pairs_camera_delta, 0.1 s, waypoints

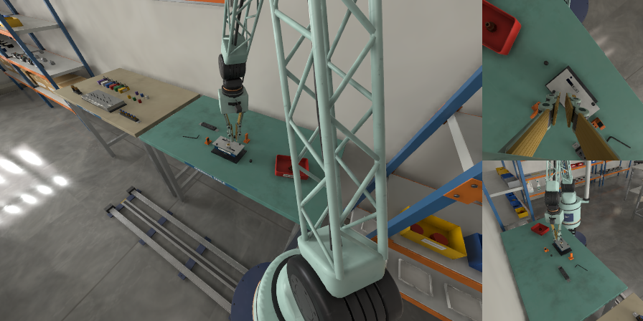R -35 -124 889, 0 67 74, -98 14 -12, 15. Base. Head -21 48. Camera 686, 0 -67 -74

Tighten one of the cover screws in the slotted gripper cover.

position x=-73 y=-15 z=-8 rotation rx=-0.1 ry=-6.0 rz=-6.9 | base forward=+0 left=+0 turn_left=+0.0 | head pan=+0.2 tilt=-0.2
